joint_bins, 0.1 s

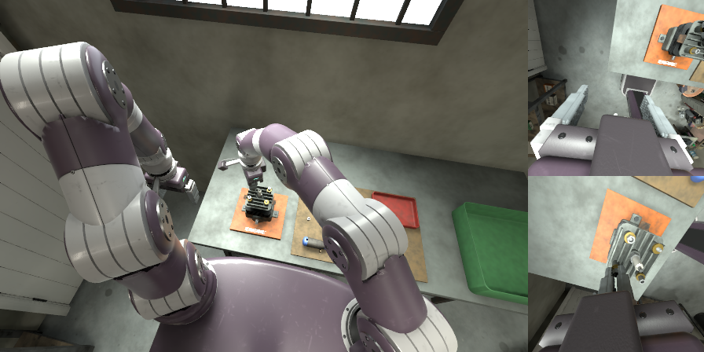R joints -41 57 20 58 0 45 100, 446 150 978, 0 1 -100, -85 -52 0, 9. L joints 31 8 27 123 0 23 -31, 298 332 1089, 0 0 -100, 0 -100 0, 94. Torso joints 859. Base. Camera 10 17 1722, 54 11 -84, 21 -98 0

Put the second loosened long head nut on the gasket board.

128 130 126 125 128 132 85 0 128 128 128 128 128 128 128 255 128 128 128 128
